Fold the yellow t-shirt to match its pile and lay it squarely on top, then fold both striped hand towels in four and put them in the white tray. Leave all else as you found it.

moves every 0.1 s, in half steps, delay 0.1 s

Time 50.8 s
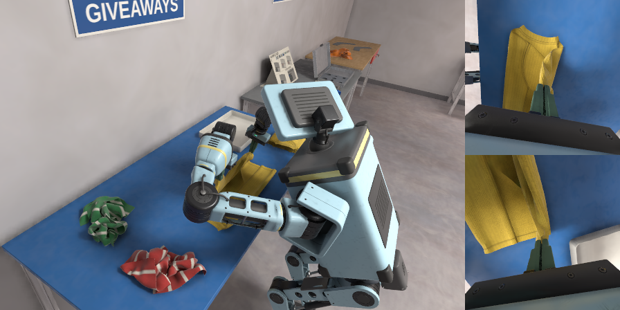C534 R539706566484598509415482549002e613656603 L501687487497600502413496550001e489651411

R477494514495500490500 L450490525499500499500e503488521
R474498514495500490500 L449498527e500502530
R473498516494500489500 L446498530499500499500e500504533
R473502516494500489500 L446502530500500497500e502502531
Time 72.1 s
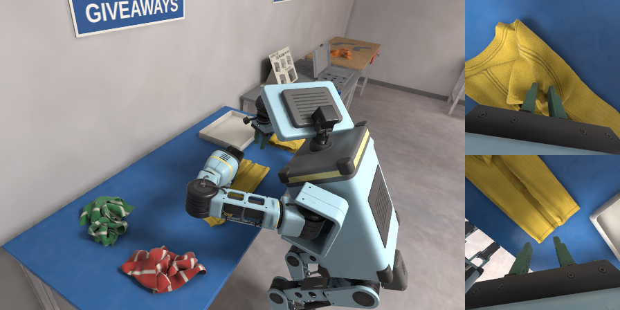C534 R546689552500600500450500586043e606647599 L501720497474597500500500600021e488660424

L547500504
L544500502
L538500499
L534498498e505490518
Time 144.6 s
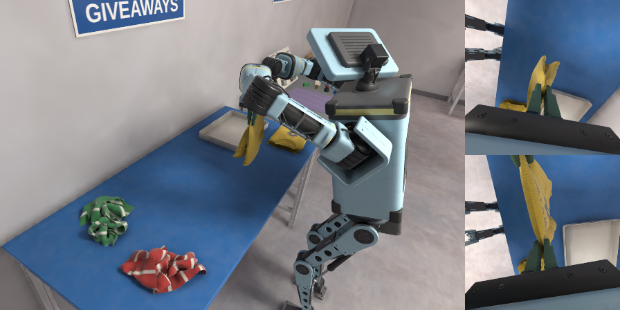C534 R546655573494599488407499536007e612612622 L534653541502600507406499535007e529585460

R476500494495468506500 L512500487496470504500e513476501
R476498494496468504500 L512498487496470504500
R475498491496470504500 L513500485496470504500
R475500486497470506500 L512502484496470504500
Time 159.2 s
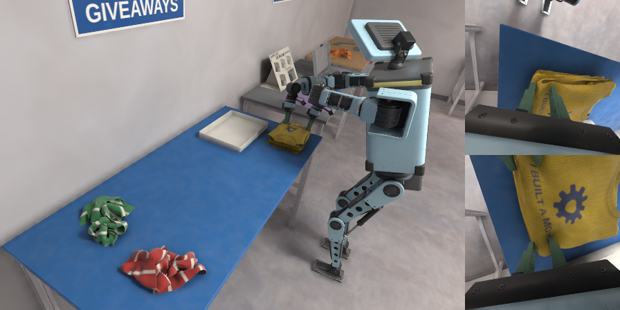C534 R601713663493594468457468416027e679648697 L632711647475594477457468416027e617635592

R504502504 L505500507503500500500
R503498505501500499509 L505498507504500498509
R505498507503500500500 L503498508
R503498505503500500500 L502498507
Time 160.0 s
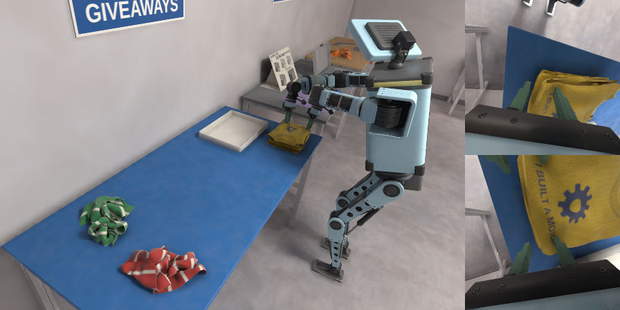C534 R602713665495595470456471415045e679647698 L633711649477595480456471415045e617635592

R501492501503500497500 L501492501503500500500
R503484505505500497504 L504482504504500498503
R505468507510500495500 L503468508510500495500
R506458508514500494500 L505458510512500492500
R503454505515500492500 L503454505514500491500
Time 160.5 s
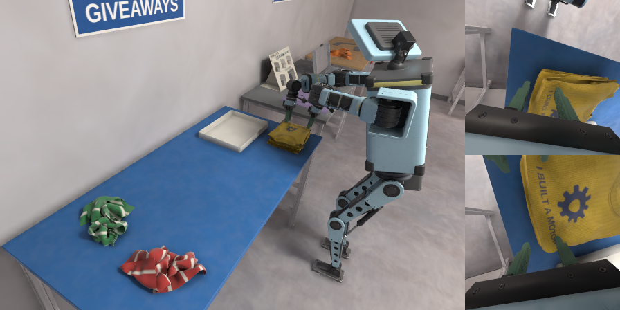C534 R603708666497597475455476414049e678643698 L633706650479596485456476413048e614632590

R503456503514500491500 L501456501512500492500
R499456499511502491500 L498456496512502492500
R496456496511504494500 L498456493511504494500
R494458495511506494500 L496458486510504495500e470472470
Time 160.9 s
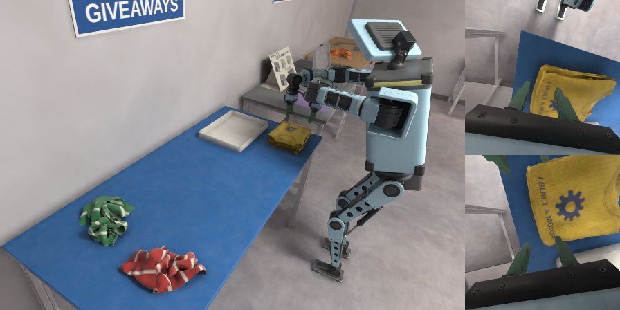C534 R603698667503599484453487412049e674637697 L634696650484599494454487412048e607627584

R491460492508506494500 L493460481508506494500e468472466
R488462489508506494500 L490460475508508494500
R485462484508508494500 L490462469508508494500
R483462480507510495500 L487464464507510495500
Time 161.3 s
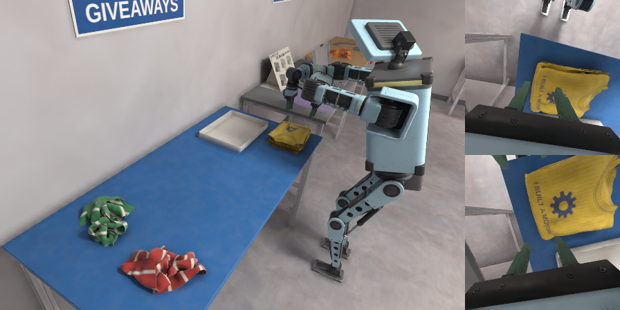C534 R601691665506599490450494414049e671633694 L632689646488599500450494414048e602623578

R480464480505510497500 L487466461505510497500
R485476484505508497500e479478478 L488476468503508497500
R491486489 L493486481
R494494495500502500500 L497494492500502497500
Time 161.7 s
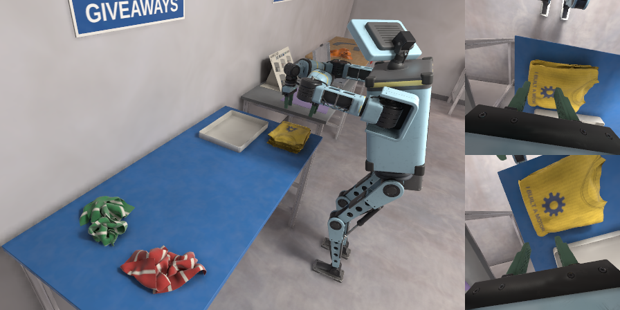C534 R597683661509599494444500417049e665627689 L629681638491599506444500417048e595620568

hold
L500500500500500500500
hold
R501500501500500500503 L500500500500500500503
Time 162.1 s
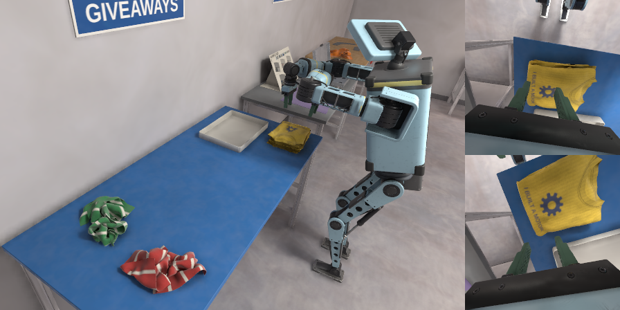C534 R597683660508599494443500418049e665627689 L629681638492599506443500418048e595619567

R503500500500502500500 L500500497
R503500500500506500500 L497502495
R506500500501512499500 L495502490
R508500500503518500503 L493500483499500499504
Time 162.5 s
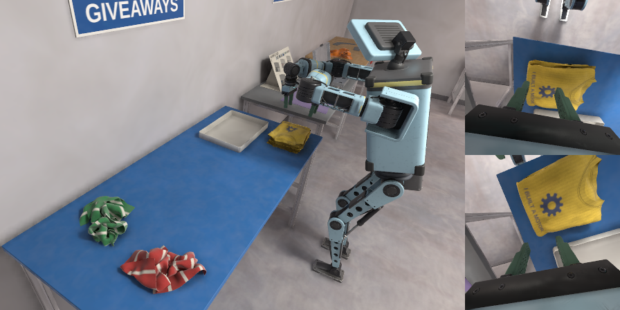C534 R597683660508599494441500420052e665627689 L629681637492599506443500418051e594620566

R511500497501524501500 L490500478499498499500
R514500496501528501503 L487500475
R515500498503532500500 L489502474499498499500
R515498498503532500503 L487502472499498499505
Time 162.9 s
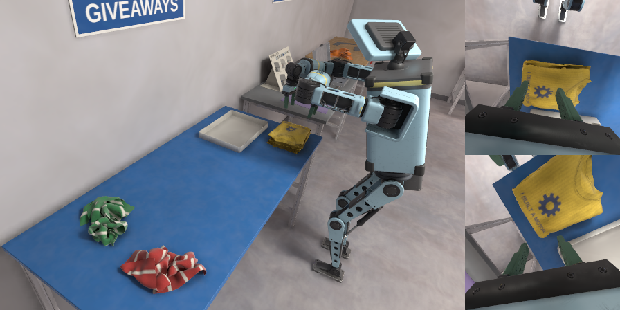C534 R600683660507600494427501432058e668628692 L627681632492600505444500417055e591620562

R515500498501532501500 L488500471499498499500e489494474
R515500498501534501503 L487500472499498499503e489492474
R515500498501534499500e511494512 L489500474498498496500
R514498496501534499500 L489502474498498496503
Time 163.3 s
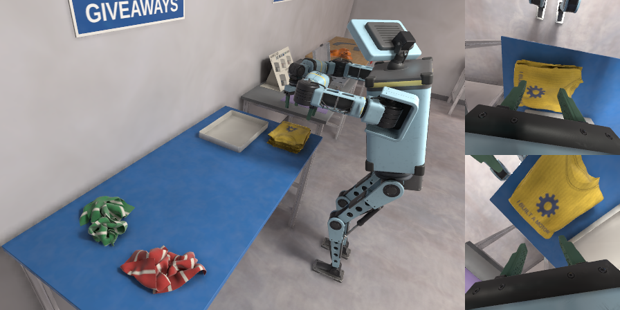C534 R603683659505600494414501450064e670628694 L624681627493600504445500416063e590619557

R513498498503534500500 L487500472
R515500498503534500505 L488502471499498499503
R517500496503536500500 L488502471
R515500498501536501503 L487500472499498499500
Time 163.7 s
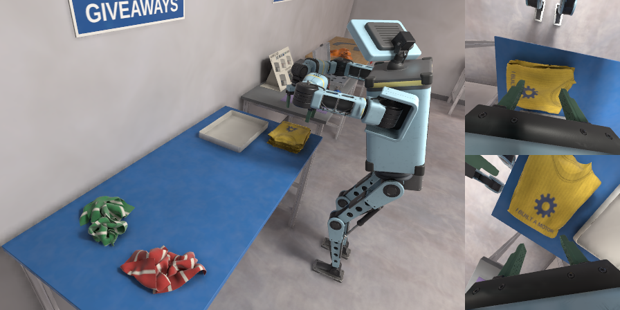C534 R606682659504600495403502476069e673628697 L621681620495600503446500416069e587620549

R514500499501534501500 L487500472497498497500
R515500498503534500503 L487500472497498497505
R515500498503534500500 L489502474499498499500
R515500498503534500500 L489502474499498499503
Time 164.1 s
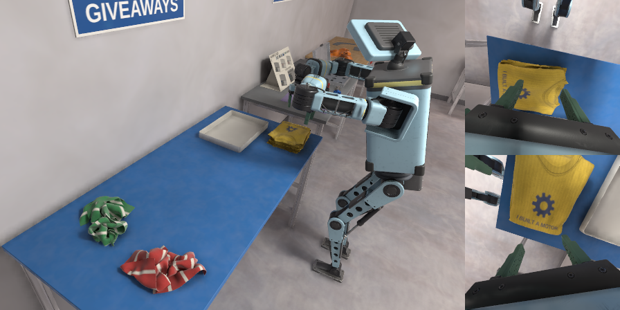C534 R609682658502600496400502499075e675628699 L619681615497600502447500415074e586620545

R515498498503534500500e509494508 L487500472499498499500
R514498496503534500505e509492508 L488500471500498497503
R515500498501534501500 L487500472500498497500
R515500498501532501503 L487502472
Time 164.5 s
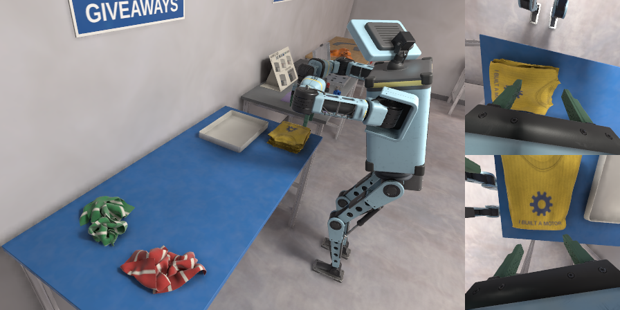C534 R613682658501600498404501528080e677627701 L616682609498600502449501414080e584620536

R515500498503532500500 L489500474499498499500
R513500498503530500500 L489500474497498497504e498494472
R513500498500526500500 L490502475
R510500498500520500500 L492502482
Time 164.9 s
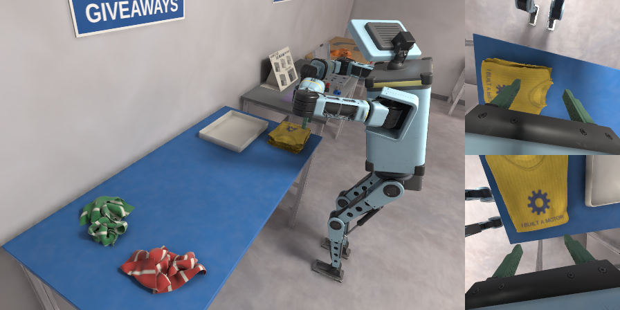C534 R616682657500600500413500549083e679627702 L613682603500600501450500414084e584620530

R508502500501514499500 L495502488499498499500
R504500498501508499503 L497498495
L497498497
L499500499
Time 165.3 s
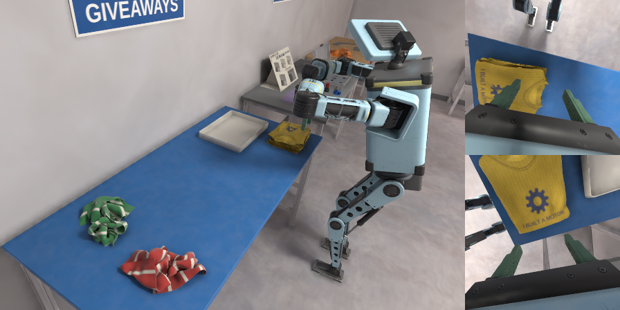C534 R617682657500600500418500557086e679627702 L612682601500600500450500413084e584620529

hold
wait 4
B500501500
B500503500
R500500500 B500504500
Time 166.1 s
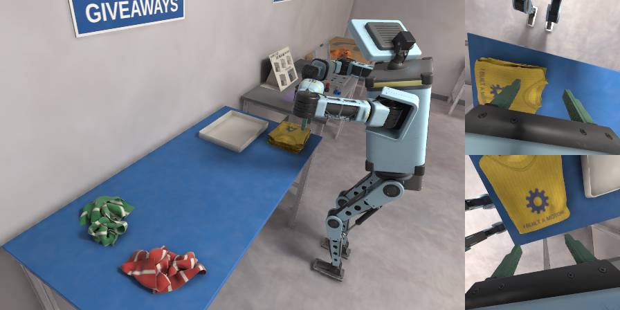C534 R617682657501600500418500557086e679627702 L612682600500600500450500413084e583620528

B500506500
B500508500
B501509500
B501510500
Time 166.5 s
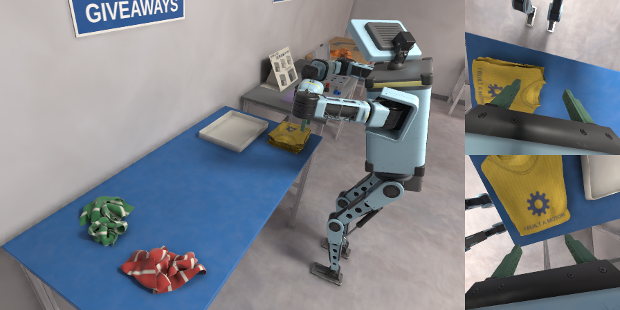C534 R616682654501600500418500557086e677627699 L611682598500600500450500413084e582620525

B501512500
B500514500
B500515500
B501516500
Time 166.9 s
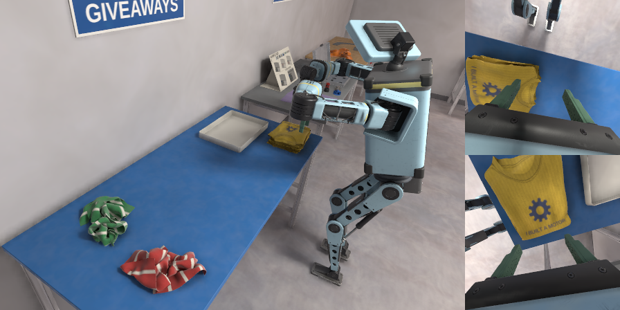C534 R613682650501600500418500557086e674627694 L608682593500600500450500413084e579620520

B501517500
B501519500
B501520500
B501522500
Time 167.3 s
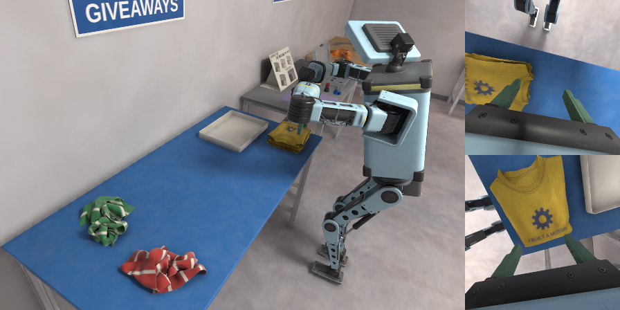C534 R609682644501600500418501557086e671627690 L604682588500600500450500413084e576620516

B501523500
B501524499
B501525499
B501527500
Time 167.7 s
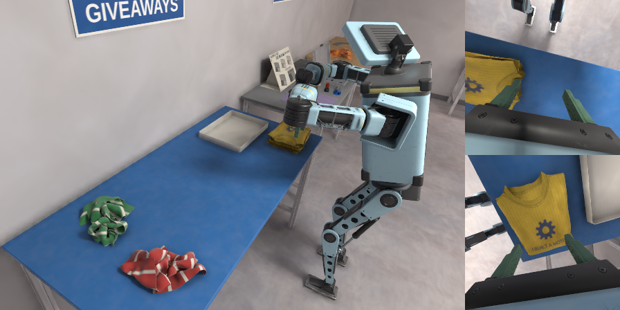C534 R603682635501600500418500557086e665627679 L598682579500600500450500413084e569620505

B501528500
B501529500
B501530500
B501531500
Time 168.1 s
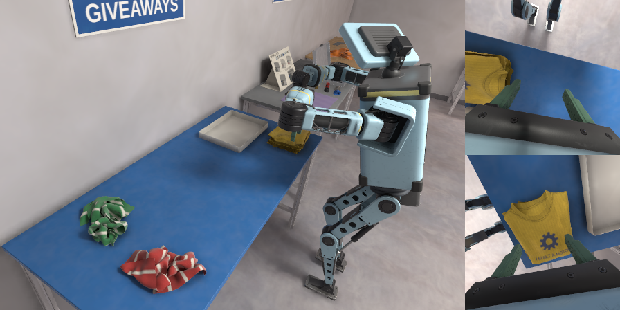C534 R597682624501600500418500557086e658627668 L592682568500600500450500413084e562620495

B502532500
B502533500
B502534500
B501535500
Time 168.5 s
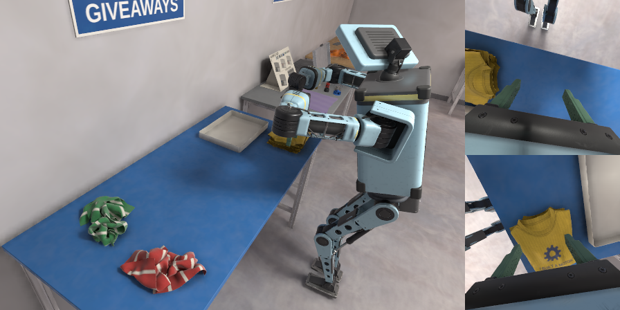C534 R590682614501600500418500557086e652627660 L585682558500600500450500413084e557620486

B501536500
B501537499
B502537499
B502538500
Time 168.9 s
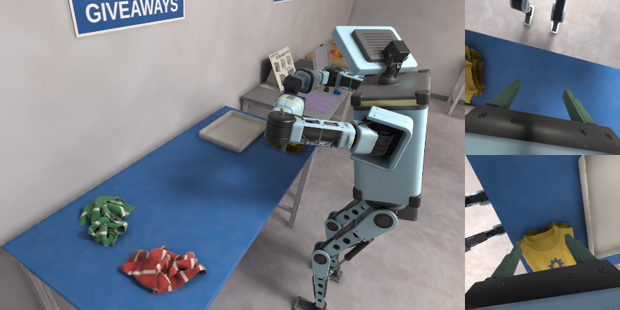C534 R581682600501600500418500557086e642627643 L576682543500600500450500413084e546620470

B502538500
B502539500
B502540500
B501540500
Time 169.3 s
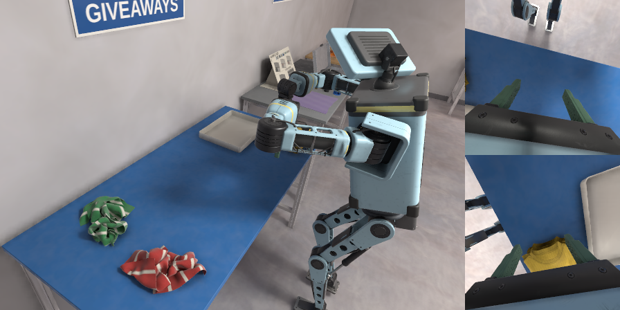C534 R572682586501600500418500557086e633627629 L567682529500600500450500413084e537620455

B501540500
B502541500
B502541499
B502542499
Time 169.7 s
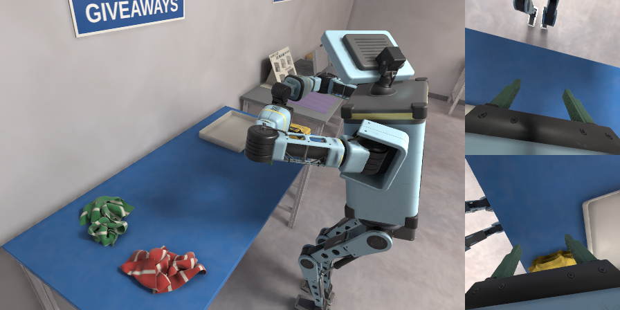C534 R563682571501600500418500557086e624627614 L558682515500600500450500413084e528620441

B502542500
B502542500
B502542500
B502542500
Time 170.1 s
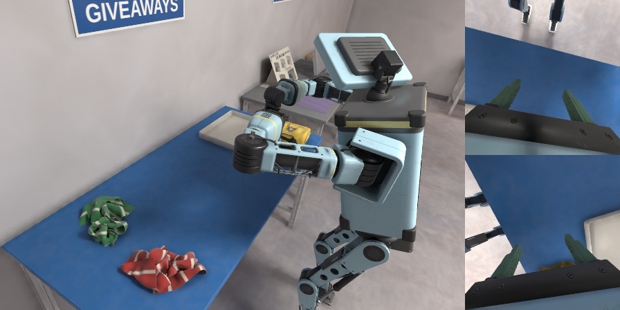C534 R553682556501600500418500557086e614627599 L548682499500600500450500413084e518620425

B501541500
B501541500
B502542500
B502542499
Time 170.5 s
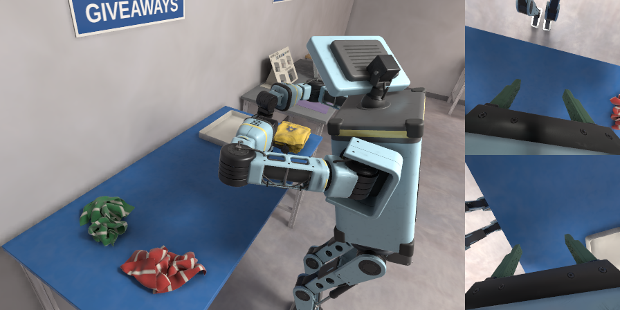C534 R544682541501600500418500557086e605627584 L539682484500600500450500413084e509620410

B502541499
B502541500
B502541500
B502540500
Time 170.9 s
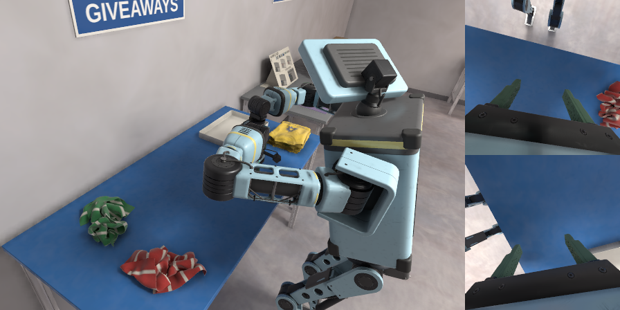C534 R534682526501600500418500557086e596627569 L529682469500600500450500413084e499620395

B502539500
B501539500
B501539500
B502538500
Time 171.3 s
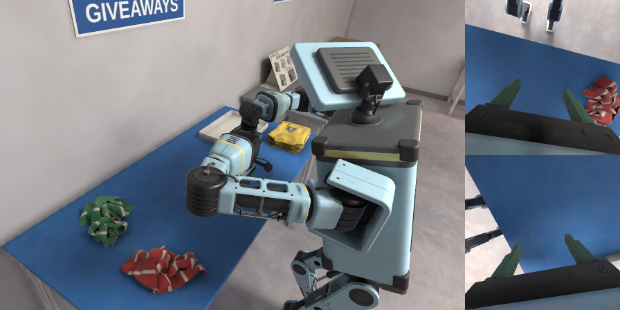C534 R525682511501600500418501558086e587627555 L520682455500600500450500413084e490620381

B502537500
B502537499
B501536499
B501535500
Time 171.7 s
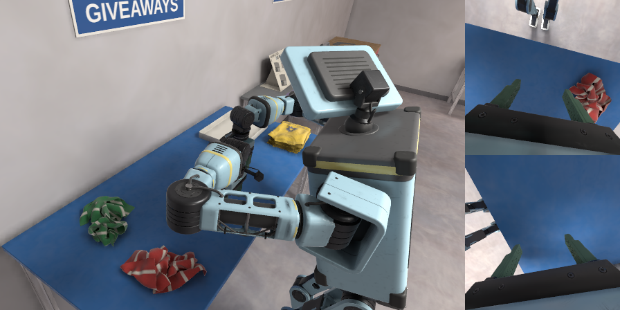C534 R518682500501600500418500558086e580627545 L512682443500600500450500413084e483620371

B501534500
B502533500
B502532500
B501531500
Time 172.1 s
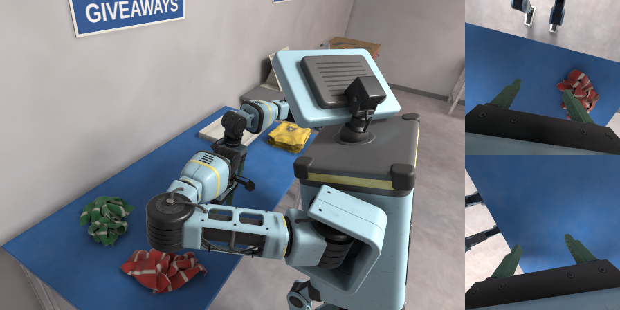C534 R510682487501600500418500558086e572627532 L505682431500600500450500414084e475620359

B501530500
B501529500
B501528500
B501527500
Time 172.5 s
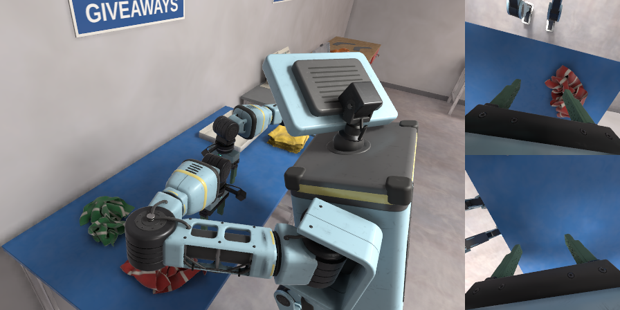C534 R502682475501600500418500558086e564627519 L497682418500600500450500414084e467620345

B501526500
B501525499
B501523499
B501522500
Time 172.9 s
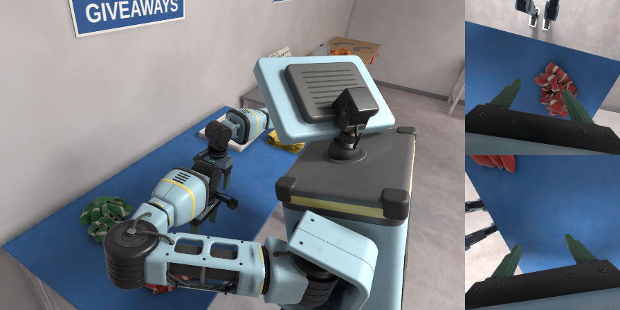C534 R497682467501600500418500558086e560627512 L492682410500600500450500414084e462620338

B501520500
B501519500
B501518500
B501517500
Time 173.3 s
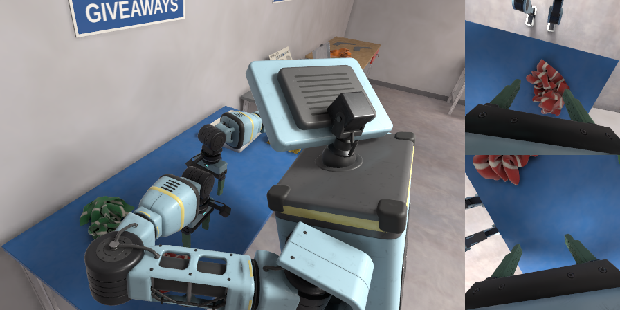C534 R492682459501600500418500558086e555627504 L487682403500600500450500414084e458620331

B501515500
B501513500
B500512500
B500511500
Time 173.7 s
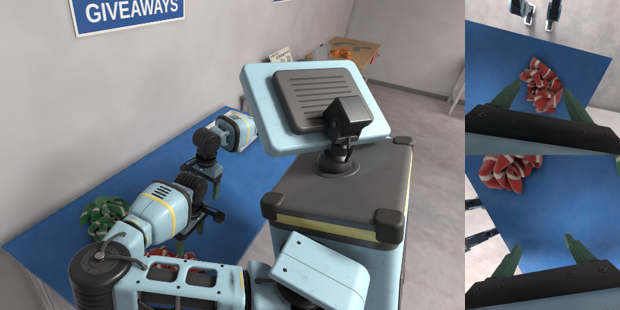C534 R489682454501600500418500558086e551627499 L483682397500600500450500414084e454620326

B500509500
B501507500
B501506500
B500505500
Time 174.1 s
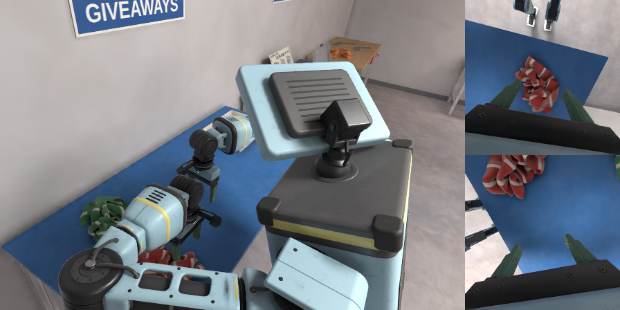C534 R487682450501600500418500558086e549627495 L481682394500600500450500414084e452620322

B500503500
hold
hold
hold
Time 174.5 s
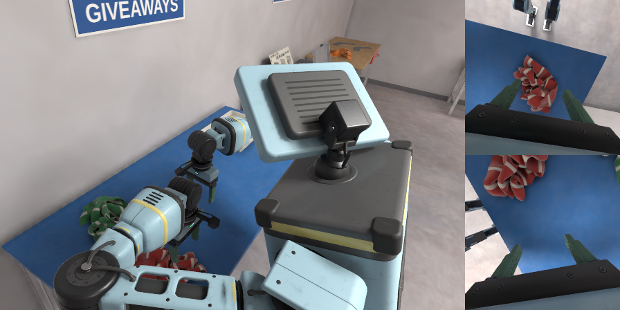C534 R486682449501600500418500558086e548627494 L480682393500600500450500414084e451620321

R501502499500502500500 L497500500500502500500
R504502493500504500500 L493502499500506500500
R506504487500506500500 L486504498500512500500
R508508483500508500497 L480506498500516500500
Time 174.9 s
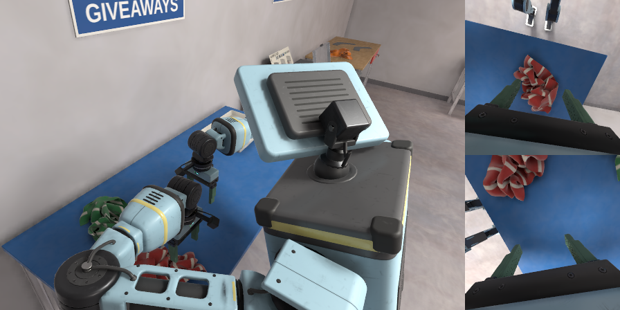C534 R486682448501600500420500559086e548628494 L479682393500600500447500415084e451620320

R513512477500512500500 L472506499500522500500
R515514471500516500500 L467508498500528500497
R517514469500518500500 L463510496500532500500
R517514469500518500497 L463510496500532500500
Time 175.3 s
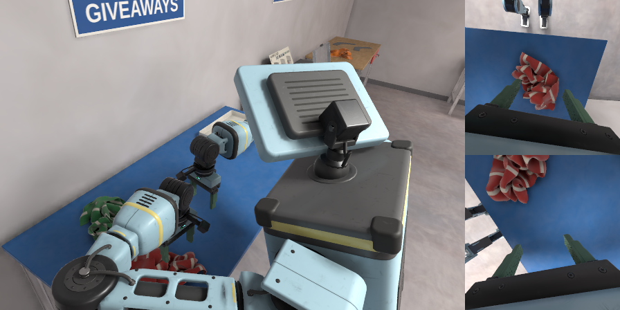C534 R489684444501600500425500566083e547629493 L474683393500600500435500424084e451621319

R515514468500518500500 L462508498500532500500
R515514468500518500500 L464508498500532500500
R517514469500518500500 L464510498500532500500
R517514469500518500500 L464510498500532500496
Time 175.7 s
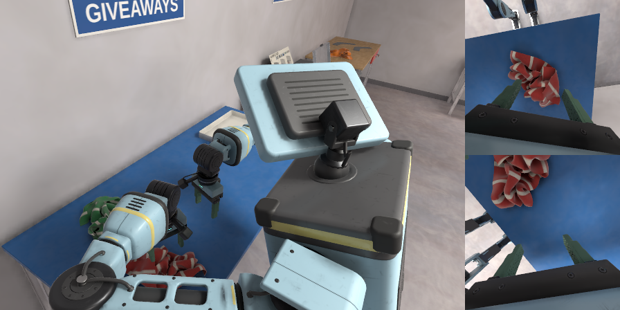C534 R492687437500600500434500575080e546632492 L466685392501600500419500442081e451622316

R517514469499518501500 L463510496500532500500
R515514468499518501497 L463508496500534500500e500496494
R515514468500518500500 L463508496500534500500
R517514469499518499500 L463508499501532501500
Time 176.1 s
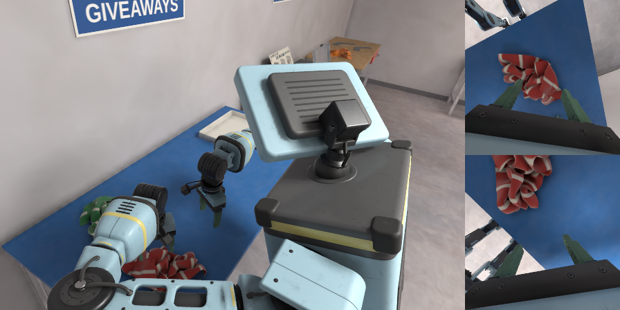C534 R496691429500600500447500585077e544635489 L457688392501600500406501467077e451623314

R517514469500518500500e491506489 L463510499501532501500
R517514469500518500497 L464510498499534501496
R515514468500518500500 L464508498499534501500
R518516468499518499500 L464510498500532500500
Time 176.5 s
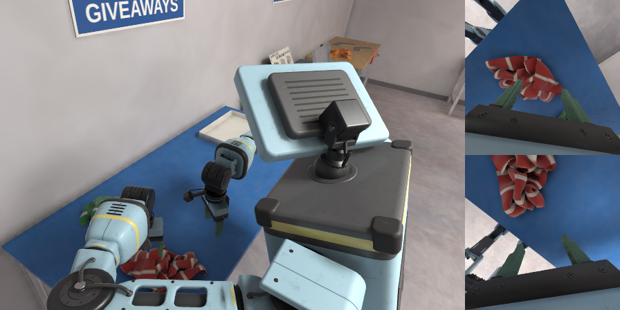C534 R500694423500600500459500591074e541637487 L449690391500600500400500491073e451624314

R515514468500518500500 L462508498500532500500
R515514468500518500497 L463508496500532500500
R517514469500516500500 L464510498500530500500
R515514471499516501500 L464510498500530500497
